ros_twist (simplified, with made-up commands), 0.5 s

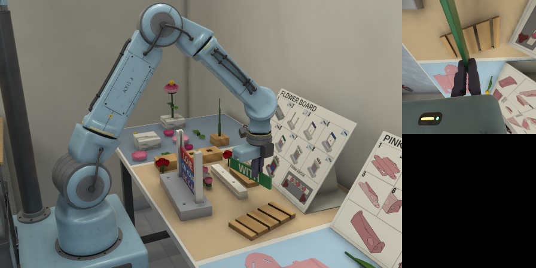R 523 -51 151, 1 0 -100, 99 17 1, 5. Base. Camera -44 -934 663, 38 85 -36, 91 -41 -1

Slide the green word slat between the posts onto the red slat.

twist: {linear: {x: -0.111, y: 0.142, z: 0.128}, angular: {x: 0.01, y: 0.00, z: -0.24}}
gripper: {position: 0.000}
cmd_vel: {linear: {x: 0.000, y: 0.000}, angular: {z: 0.000}}
